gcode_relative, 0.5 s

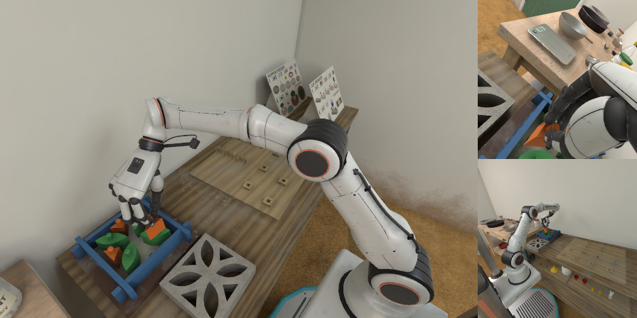R 624 306 197, -3 7 -100, -32 95 7, 5, tips 22 53 176, 34 78 177, 9 80 177, -14 61 80, -31 59 72. Base. Camera 165 440 736, 52 -58 -63, -74 -67 1

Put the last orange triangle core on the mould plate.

G91 G1 X1.8 Y15.6 Z-2.0 A0.0 B-0.2 C0.5 S0.0
